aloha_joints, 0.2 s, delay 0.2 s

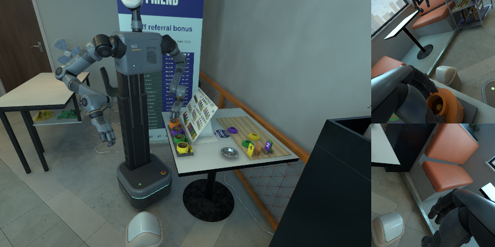R joints -37 47 -3 129 26 -46 18, 374 -369 914, -1 -2 -100, 100 9 -1, 34, tips 17 22 123, 26 72 125, 6 72 124, -13 40 67. L joints -34 55 -39 132 22 -34 -12, 240 159 835, -1 0 -100, -56 83 1, 40, tips 17 -16 124, 26 -74 125, 6 -72 124, -14 -43 57. Torso joints 791. Base. Camera 1244 -603 1484, -66 58 -48, 64 77 5
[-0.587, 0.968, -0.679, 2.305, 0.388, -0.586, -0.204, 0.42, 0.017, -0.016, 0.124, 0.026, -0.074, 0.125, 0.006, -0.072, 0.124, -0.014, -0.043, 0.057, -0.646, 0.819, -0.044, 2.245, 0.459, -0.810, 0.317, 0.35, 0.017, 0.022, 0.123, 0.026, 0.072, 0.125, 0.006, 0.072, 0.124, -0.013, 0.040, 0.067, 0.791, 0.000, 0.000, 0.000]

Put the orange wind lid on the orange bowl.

[-0.581, 0.960, -0.686, 2.288, 0.387, -0.579, -0.209, 0.26, 0.018, -0.032, 0.121, 0.025, -0.067, 0.124, 0.006, -0.063, 0.122, -0.013, -0.043, 0.057, -0.646, 0.819, -0.044, 2.246, 0.459, -0.810, 0.317, 0.36, 0.017, 0.021, 0.123, 0.026, 0.073, 0.125, 0.006, 0.072, 0.124, -0.013, 0.040, 0.067, 0.791, 0.000, 0.000, 0.000]
